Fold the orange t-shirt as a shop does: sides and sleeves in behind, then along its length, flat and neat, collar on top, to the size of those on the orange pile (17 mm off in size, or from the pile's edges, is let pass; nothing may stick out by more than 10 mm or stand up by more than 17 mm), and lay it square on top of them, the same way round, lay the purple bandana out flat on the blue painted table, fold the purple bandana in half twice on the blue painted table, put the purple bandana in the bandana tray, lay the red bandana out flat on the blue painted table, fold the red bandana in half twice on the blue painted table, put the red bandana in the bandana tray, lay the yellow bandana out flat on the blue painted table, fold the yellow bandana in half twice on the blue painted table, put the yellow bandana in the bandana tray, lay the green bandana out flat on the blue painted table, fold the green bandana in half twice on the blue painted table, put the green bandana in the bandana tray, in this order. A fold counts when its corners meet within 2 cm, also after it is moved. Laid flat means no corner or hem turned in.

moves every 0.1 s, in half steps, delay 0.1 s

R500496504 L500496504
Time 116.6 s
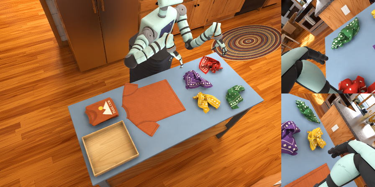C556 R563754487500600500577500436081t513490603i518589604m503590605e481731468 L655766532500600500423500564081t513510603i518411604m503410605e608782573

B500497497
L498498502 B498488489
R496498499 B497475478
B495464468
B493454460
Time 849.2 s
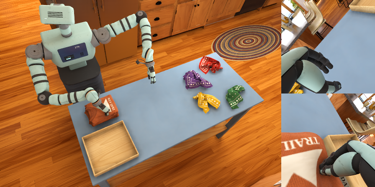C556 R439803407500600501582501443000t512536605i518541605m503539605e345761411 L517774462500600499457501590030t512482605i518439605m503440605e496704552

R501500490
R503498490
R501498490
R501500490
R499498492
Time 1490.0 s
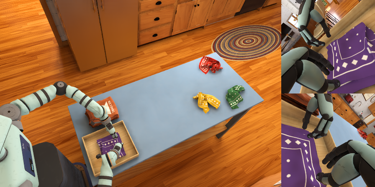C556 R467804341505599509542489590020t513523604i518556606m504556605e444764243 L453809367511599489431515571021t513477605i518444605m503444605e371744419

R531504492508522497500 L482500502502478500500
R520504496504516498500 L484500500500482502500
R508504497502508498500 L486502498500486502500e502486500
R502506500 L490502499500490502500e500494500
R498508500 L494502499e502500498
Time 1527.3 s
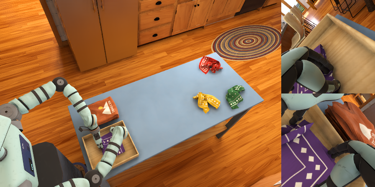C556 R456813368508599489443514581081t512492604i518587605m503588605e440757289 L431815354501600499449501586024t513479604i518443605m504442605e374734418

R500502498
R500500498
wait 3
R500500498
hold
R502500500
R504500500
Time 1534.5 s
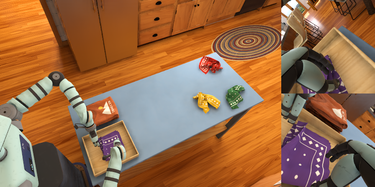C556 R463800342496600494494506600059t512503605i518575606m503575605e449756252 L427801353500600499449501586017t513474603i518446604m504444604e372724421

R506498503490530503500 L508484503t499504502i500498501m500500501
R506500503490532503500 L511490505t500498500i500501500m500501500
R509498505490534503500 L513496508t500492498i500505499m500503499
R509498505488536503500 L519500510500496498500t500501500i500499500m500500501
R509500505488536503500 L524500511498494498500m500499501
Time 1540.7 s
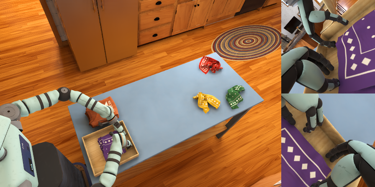C556 R471810346464591481581541542060t512503605i518575606m503575605e449749273 L466814372516598487424520562019t513476605i518445605m504444606e377750411

R494498497 Lt499504501
R491496495 L496502499
R491496495 L496504499
R491498495
R491498495 L496502499
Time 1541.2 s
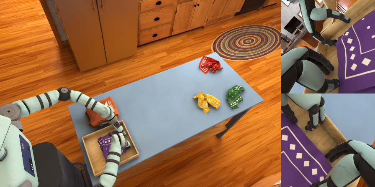C556 R470810345464591481581541542060t512503605i518575606m503575605e449749271 L466814372516598487424520562020t513477604i518445605m504444606e377750411

R492498497
R492498497 L498504498
R489496495 Lt500504501
R489496493
R491498495 L498502500
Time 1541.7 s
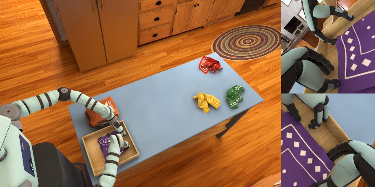C556 R467810344464591481581540542060t512503605i518575606m503575605e450749270 L466814372516598487424520562020t512477604i518445605m504444606e377750411

R494498497
R494498497
R494498497 L496502499t500504501
R494496497
hold
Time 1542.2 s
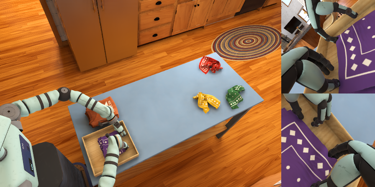C556 R466810343464591481581541542060t512503605i518575606m503575605e450749269 L466814372516598487424520562020t513477605i518445605m504444606e377750411

R496498499 L496504499
R498498498
hold
Lt500505500
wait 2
L498504498
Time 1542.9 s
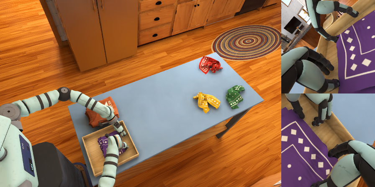C556 R465810343464591481581541542060t512503605i518575606m503575605e450749268 L466814372516598487424520562020t512477604i518445605m504444606e377750411

hold
R500498496
R501498492 Lt501504501
R501496492
R499496492
R499498494
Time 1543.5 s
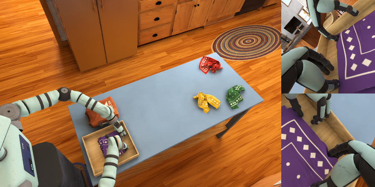C556 R466810342464591481581541542060t512503605i518575606m503575605e450749267 L467814372516598487424520562020t513477604i518445605m504444606e377750411

R501498494
R501498492
R499498492
hold
R500496496m500501500
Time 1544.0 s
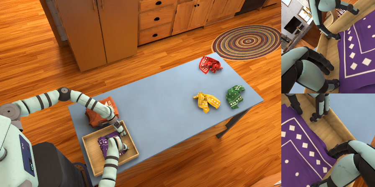C556 R466810340464591481581541543060t512503605i518576606m503575605e450749265 L467814372516598487424520562020t513477604i518445605m504444606e377750411

hold
Lt500504502
hold
hold
R500496500
R500494502
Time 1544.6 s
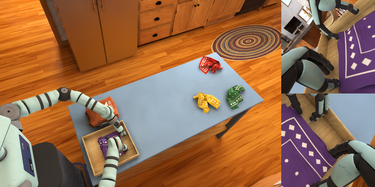C556 R466810340464591481581541543060t512503605i518576606m504576605e451749265 L467814372516598487424520562020t513477605i518445605m504444606e377750411

R498490502
R497488504 Lt500505500
R495488507 L496504500
R495490507
R495492507
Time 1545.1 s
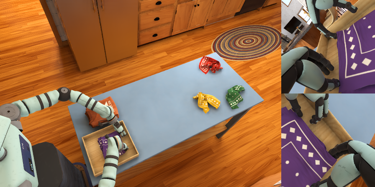C556 R465808341464591481581541542060t512503605i518575606m504576605e451748266 L467814372516598487424520562020t513477605i518445605m504444606e377750411

R495496507
R493496509 L496504499
R493496511
R493498509
R495498507
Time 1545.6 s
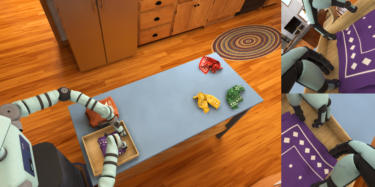C556 R464807343464591481581541542060t512503605i518575606m504576605e450748268 L467814372516598487424520562020t513477604i518445605m504444606e377750411

hold
R498500500
R498504500
R498506500
R498508500 Lt500506500
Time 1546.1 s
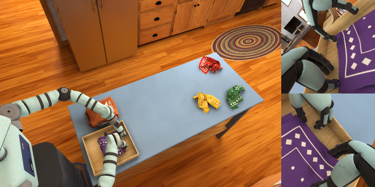C556 R464808344464591481581541542060t512503605i518575606m504576605e450748269 L467814372516598487424520562020t513477604i518445605m504444606e377750411

R498508500
R498504500 Lt500506501
R498502500 L496504499
hold
hold
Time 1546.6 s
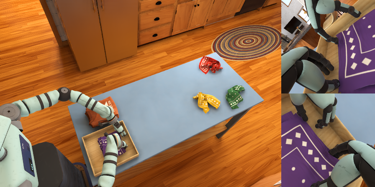C556 R464810345464591481581541542060t512503605i518575606m504576605e450749270 L467814372516598487424520562020t513477604i518445605m504444606e377750411

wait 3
R498500500
hold
R500498498
hold
hold
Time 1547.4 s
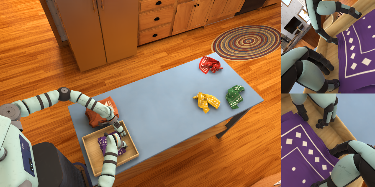C556 R464811345464591481581541542060t512503605i518575606m503576605e450749270 L466814372516598487424520562020t512477604i518445605m504444606e377750411

R498498500 Lt501506502
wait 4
R500500500
hold
R498498498 Lt501506500
R498498498
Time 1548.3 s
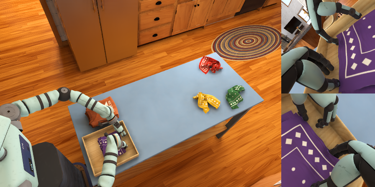C556 R464811345464591481581541542060t512503605i518575606m503576605e450750270 L466814372516598487424520562020t513477605i518445605m504444606e377750411

Ri500501500
R498500500
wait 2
Lt501506501
Ri500501499m500499500
hold
Ri500502499
hold
R500498498
hold
R500500498i500501501
R500500496m500501500
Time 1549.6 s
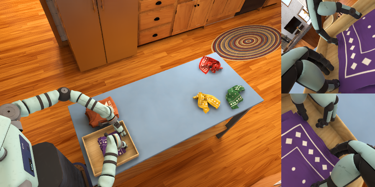C556 R464811345464591481581540543060t512503605i518576605m503575605e450750270 L466814372516598487424520562020t513477604i518445605m504444606e377750411

R501500494
R501500494i499502500
R501500492 L498506498t501505502
R503500492
R503500492
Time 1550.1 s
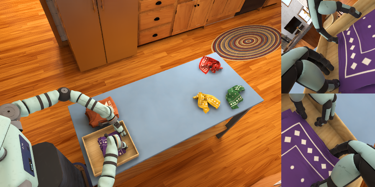C556 R464811343465592481581540543060t512503605i518575606m503576605e450750268 L467814372516598487424520562020t513477604i518445605m504444606e377750411

R503500492
R503500492 L498506500
R503500492
R503500492 L496506499
R503500492 Lt500506500
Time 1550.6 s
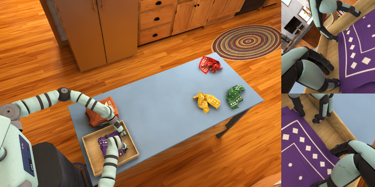C556 R465811342465592481581540543060t512503605i518576605m503576605e450750267 L467814372516598487424520562019t513476605i518445605m504444606e378750411

R501498494
R501498494
R501500494
hold
Lt500506501
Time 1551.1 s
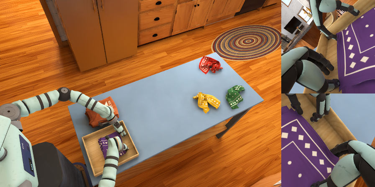C556 R466811340465591481581540543060t512503605i518576605m503576605e450749266 L466814372516598487424520562020t513477604i518445605m504444606e377750411

R500498498
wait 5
L496502500
L496500500
Ri500501499
Lt499506501
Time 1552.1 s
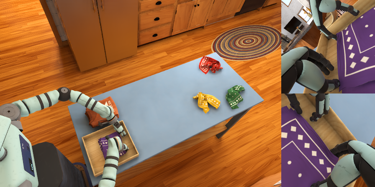C556 R466811340464591481581541543060t512503605i518576605m503576605e450749265 L466814372516598487424520562020t513477604i518445605m504444606e377750411

hold
L496500499
Lt499505501
Ri499500501
L496500500t500504501
Lt500503501
L498498500
Lt500502501
L498500498
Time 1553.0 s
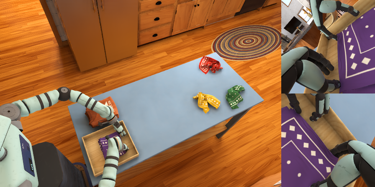C556 R466811340464591481581540543060t512503605i517576606m503576605e450749265 L466814372516598487424520562022t513479605i518445605m504444606e377750411

Ri500501500
Lt499501500
hold
Lt500500499
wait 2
R498496500 L498498498
R498494500i500501499 Lt499500500
R498494502
R500492504 Lt500499500
